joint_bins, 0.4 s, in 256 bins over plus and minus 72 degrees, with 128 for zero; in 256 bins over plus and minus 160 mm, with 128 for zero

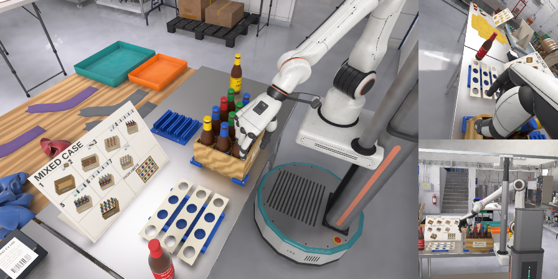R joints -59 -6 130 5 21 -20, 286 449 209, 1 1 -100, 43 90 2, 42, tips 21 23 177, 21 110 178, 9 62 106, -14 57 94, -30 55 84. Torso joints 522. Base. Camera 137 1034 859, 34 -61 -71, -88 -48 0

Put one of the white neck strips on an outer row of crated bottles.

118 139 122 72 127 202 80 128 128 128 128 128 128 128 128 128 128 128 128 128 128 128 128 128 128 128
